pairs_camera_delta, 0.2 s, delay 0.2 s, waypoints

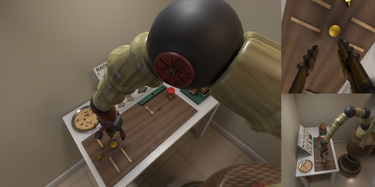R -113 206 761, 8 62 78, -91 -27 31, 47. Camera 801, -8 -62 -78

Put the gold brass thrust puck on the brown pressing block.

position x=-31 y=+25 z=-3 rotation rx=-0.5 ry=-0.7 rz=-0.5
